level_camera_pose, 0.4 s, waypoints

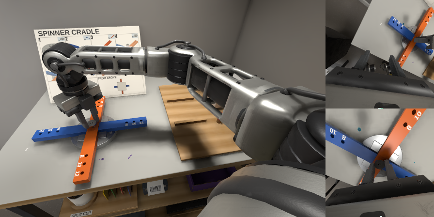R -237 341 340, -1 100 1, 57 0 82, 29. L -389 239 145, 3 94 34, 88 -19 44, 56. Base. Head -40 40. Camera 401, 0 64 76, 100 0 0
R441585335499600501557500582029 L403560286503594534588481544056 B500500500 E500500

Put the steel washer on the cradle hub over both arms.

R441587335499600501557500582019 E501500
